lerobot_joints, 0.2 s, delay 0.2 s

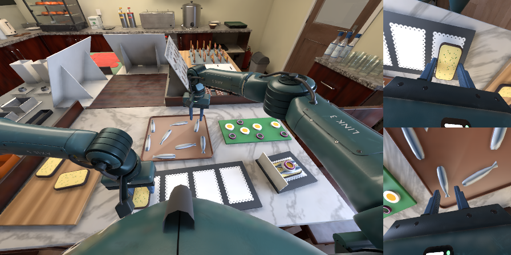R joints 88 5 -101 46 -83 81 -127, 596 -60 46, -1 -1 -100, 21 98 -1, 35. L joints 88 44 -100 140 -101 83 98, 272 132 55, 1 -1 -100, -2 100 -1, 49. Torso joints 388. Base. Camera 110 -6 468, 71 -5 -71, -7 -100 0
{"right_j1.pos": 88.5, "right_j2.pos": 5.2, "right_j3.pos": -101.4, "right_j4.pos": 46.5, "right_j5.pos": -83.1, "right_j6.pos": 81.1, "right_j7.pos": -127.0, "right_grip.pos": 32, "left_j1.pos": 87.5, "left_j2.pos": 44.4, "left_j3.pos": -100.2, "left_j4.pos": 140.3, "left_j5.pos": -100.8, "left_j6.pos": 83.3, "left_j7.pos": 98.0, "left_grip.pos": 44, "t1.pos": 387.5, "forward.pos": 0.0, "left.pos": 0.0, "turn_left.pos": 0.0}

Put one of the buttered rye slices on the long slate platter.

{"right_j1.pos": 88.5, "right_j2.pos": 5.2, "right_j3.pos": -101.4, "right_j4.pos": 46.6, "right_j5.pos": -83.1, "right_j6.pos": 81.1, "right_j7.pos": -127.0, "right_grip.pos": 32, "left_j1.pos": 86.9, "left_j2.pos": 42.7, "left_j3.pos": -99.5, "left_j4.pos": 140.1, "left_j5.pos": -100.9, "left_j6.pos": 83.6, "left_j7.pos": 102.0, "left_grip.pos": 43, "t1.pos": 387.2, "forward.pos": -0.1, "left.pos": 0.1, "turn_left.pos": 0.0}
